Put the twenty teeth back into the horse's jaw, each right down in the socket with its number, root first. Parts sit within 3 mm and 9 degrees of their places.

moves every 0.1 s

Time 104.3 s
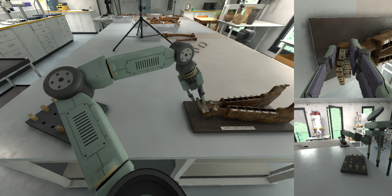C544 R563588345551586500586449501026e449549312 E499543

R480479498502502501500
R469480494504506501500
R460486491506511502500
R456493489507515503500
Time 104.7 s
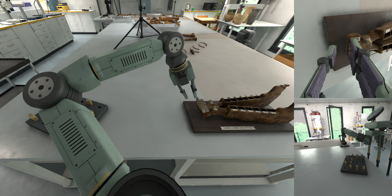C544 R550581343549587501587451489026e442549306 E499543

R454498487508518503500
R454500487508519504500
R454500487508518504500
R453501486508518504500
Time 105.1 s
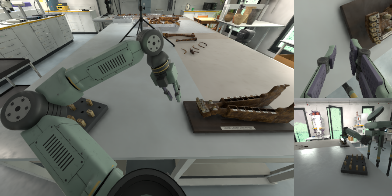C544 R531580338545589500582458462026e431556296 E499543

R453501486507519503500
R454501487507519503500
R454502487507519504500e484524479
R454502486507519504500
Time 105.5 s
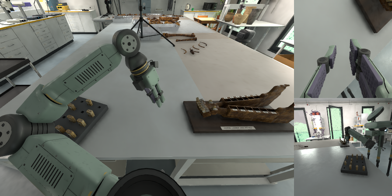C544 R512581332541591498571467437026e423566286 E499543

R453502486506519504500e486514473
R454502487506519503500e486496462
R453502486506519503500e486484451
R453502486506519503500e489479448
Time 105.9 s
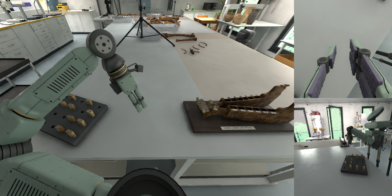C544 R493581326537593496552476418026e417567271 E499543

R453502486506519504500e493478449
R454502487506520503500e498477453
R454502487506520503500e501478455
R453502487506520503500e504478457
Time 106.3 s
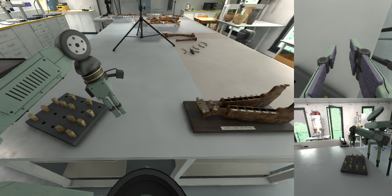C544 R473582321532595495528486405026e416558251 E499543

R454503487505519503500e504486464
R454503487505519503500e504491469
R454503487505519503500e505491472
R454502487504520503500e505492475
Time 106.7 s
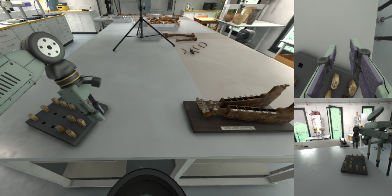C544 R454583315528596494502493400026e417554237 E499543

R453503487504520502500e507489477
R454503487504520502500e507490479
R455504487504519503500e506493482
R455507487504518503500e505495485
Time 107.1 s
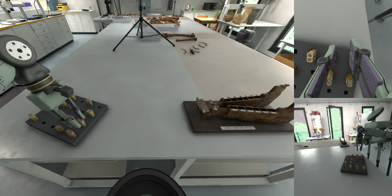C544 R435585310523597493475499403026e420550228 E499543

R460511489502514502500e505495486
R470515491501508501500e502501491
R483513495500504501500
R492507498
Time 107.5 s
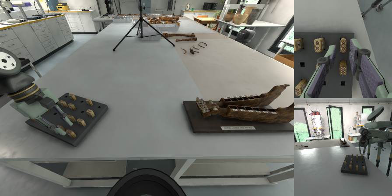C544 R425590307522597492465500406026e421551224 E499543

hold
hold
R501508501
R501516501501500501500
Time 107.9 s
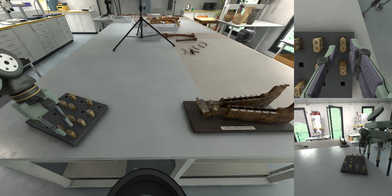C544 R424592307521597492465500406026e421551224 E499543

R501518500
R501513500
R500508500
R500505500
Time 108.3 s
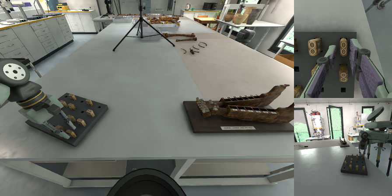C544 R425597307520598492465500406026e420555223 E499543

hold
R500501500
R500500500500499500483
hold
R500500500500500500500
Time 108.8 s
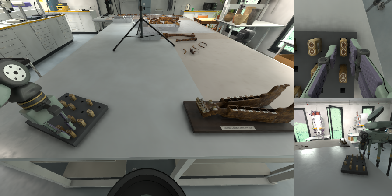C544 R425597307520598492465500406022e420555223 E499543

hold
hold
hold
R500499500
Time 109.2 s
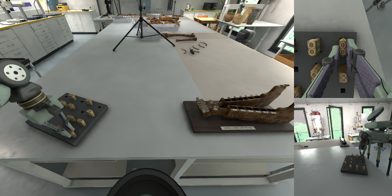C544 R425597307520598492465500406013e420555223 E499543

R500493500500500500495
R500486500500500500504
R500477500
R500470500
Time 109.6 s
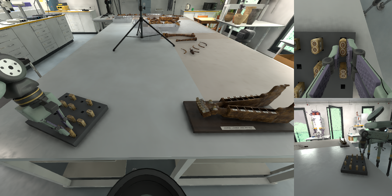C544 R425592307521598492465500406013e420553224 E499543

R500468500
R500474500e504486504
R500485500e503490502
Re502495501
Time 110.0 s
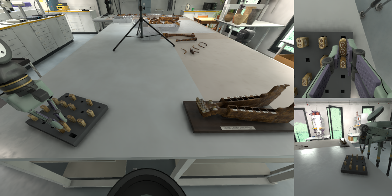C544 R424582307520598492465500406013e422547225 E499543

hold
hold
R514497503
R529494505500499500500
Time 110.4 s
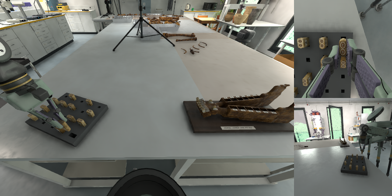C544 R426581307521598492465500406013e422546225 E499543

R543491508500498500500e501493506
R551489510500496500500e500494510
R555489511500496499500e498496516
R557489511500496499500e496499521
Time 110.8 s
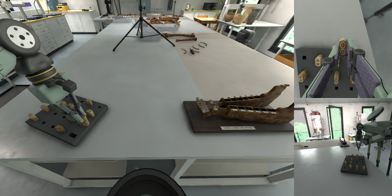C544 R446577311520598493469500405013e422544229 E499543

R558489511500496499500e497497524
R558489511500496499500e497498529
R557490511500496499500e497499534
R557491511500496499500e497502541
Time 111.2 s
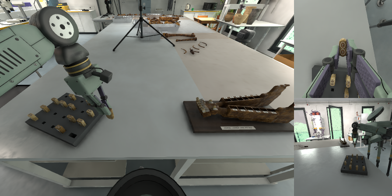C544 R469573315520598494475500403013e421542241 E499543

R557491511500496499500e499502545
R557491511500496499500e504497546
R558492512500496499500e508493548
R558493512500496499500e513490548
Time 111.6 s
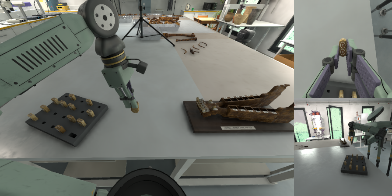C544 R493569320521598495480499402013e423541260 E499543

R557493511501496499500e516491548
R558493511501496500500e520498557
R558494511501496499500e524500558
R558495512500496499500e529503559
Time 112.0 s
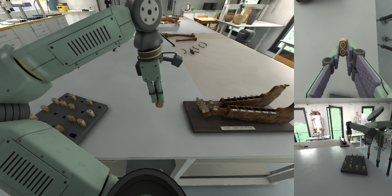C544 R517567324521598497486500401013e431538282 E499543

R557495512500495499500e534504557
R559495511500496499500e540504557
R557496511501496500500e542501548
R557497512501496499500e547503546
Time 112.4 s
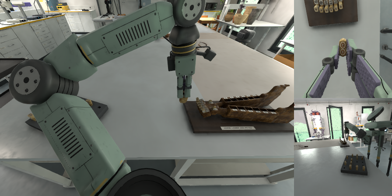C544 R540565329521598498491499400013e447539305 E499543

R557498512501496499500e549501539
R557498512500496499500e551502535
R558498511501495499500e552498528
R559499512501495499500e555501526
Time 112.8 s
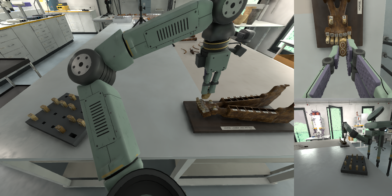C544 R564564333521598499497499400013e469539320 E499543

R557500512501496499500e555503522
R557501512501496499500e555501516
R557501513501496499500
R558500513501496499500
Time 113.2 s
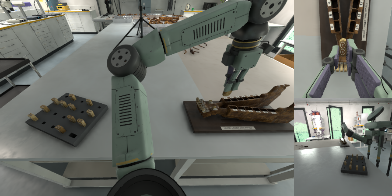C544 R588564338521598500503499400013e492539327 E499543

R557499512501496499500e558505505
R558500513501496499500e561508503
R558501513501496499500e560506497
R556501513501496499500e557500490
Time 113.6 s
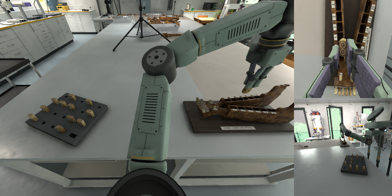C544 R612564342522598501509499400013e517541327 E499543

R555503512501496499500
R550506512501496499500
R537511509
R524513507
